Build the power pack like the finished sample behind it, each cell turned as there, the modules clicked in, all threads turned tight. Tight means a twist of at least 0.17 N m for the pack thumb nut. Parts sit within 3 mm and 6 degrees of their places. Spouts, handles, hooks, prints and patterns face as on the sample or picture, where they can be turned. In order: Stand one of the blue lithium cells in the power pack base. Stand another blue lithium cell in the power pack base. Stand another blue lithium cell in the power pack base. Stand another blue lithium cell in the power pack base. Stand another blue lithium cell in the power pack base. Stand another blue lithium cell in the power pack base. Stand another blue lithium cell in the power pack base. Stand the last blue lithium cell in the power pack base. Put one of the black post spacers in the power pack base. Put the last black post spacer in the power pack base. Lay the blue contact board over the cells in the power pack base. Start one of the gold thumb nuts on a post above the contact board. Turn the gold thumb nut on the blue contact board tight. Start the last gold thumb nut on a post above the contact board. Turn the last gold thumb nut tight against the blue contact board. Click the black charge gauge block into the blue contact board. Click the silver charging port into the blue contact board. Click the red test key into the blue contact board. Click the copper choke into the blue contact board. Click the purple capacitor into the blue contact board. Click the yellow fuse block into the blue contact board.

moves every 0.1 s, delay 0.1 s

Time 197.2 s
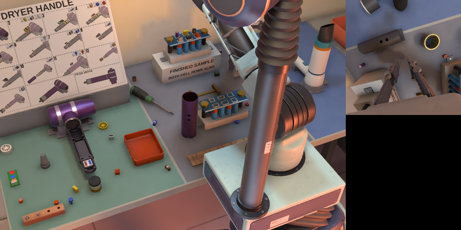C543 R556772594500600498539499408030e526656526

hold
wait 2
R500497500
R499494500500498500500
R498494500500492500500
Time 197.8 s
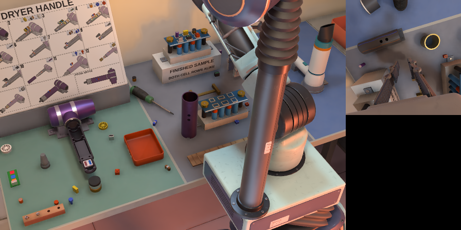C543 R556771594500600499539499408030e526656525

R497495501500485500500
R496496502500482500500
R494497502500482500500
R493498502500482500500
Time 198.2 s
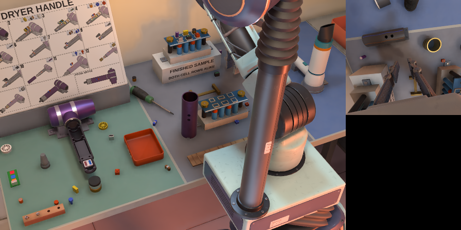C543 R555769594500600499556500417030e527653525

R493499502500481500500
R494499502500482500500
R493499502500482500500
R494499503500482500500e500500500
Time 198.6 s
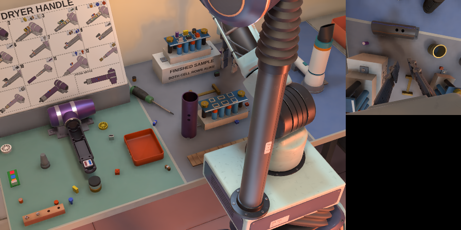C543 R552769595500600499577500436030e528652524

R493500503500481500500
R493501502500481500500
R494500502500482500500
R494500502500482500500
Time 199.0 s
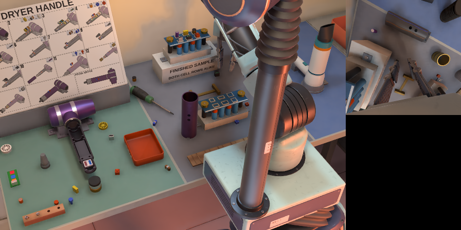C543 R549768596500600499592500460030e528652525

R493500502500482500500
R493500502500482500500
R493501502500482500500
R493501502500482500500
